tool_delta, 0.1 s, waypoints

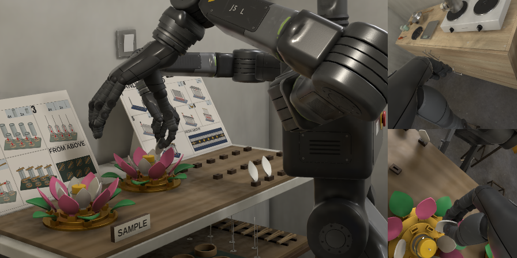R -96 368 1711, -19 97 12, 75 23 -62, 0, tips 16 39 124, 24 52 126, 7 52 125, -10 43 56, -22 42 51. L -97 188 1002, 0 100 0, 99 0 17, 96, tips 15 12 123, 21 -106 124, 4 -106 125, -13 -107 122, -28 -104 102. Base. Camera 504, 0 19 98, 100 3 0

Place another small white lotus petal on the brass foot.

R500507532500500499500t502511496i498494498m499495498r501499500l501499501 L500500500500500501500 B500500500
